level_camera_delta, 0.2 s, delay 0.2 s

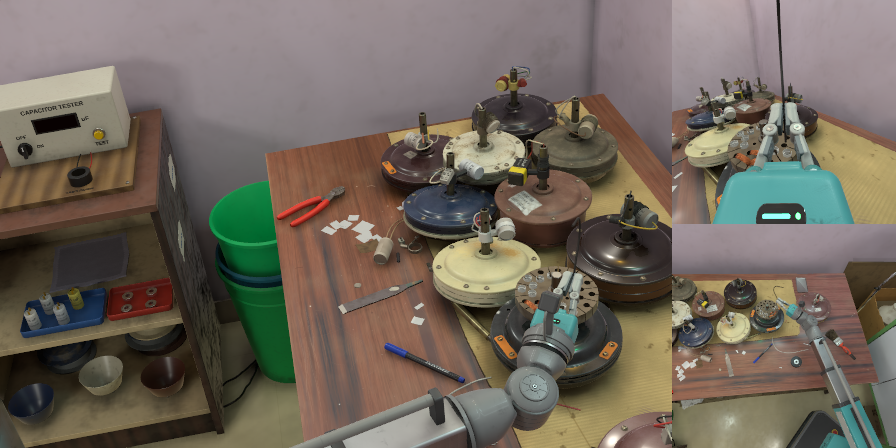R 230 847 981, 46 -26 85, 88 1 -47, 1. Camera 1811, -7 58 81, 99 13 0

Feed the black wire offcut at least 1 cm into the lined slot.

R500500497500500500499
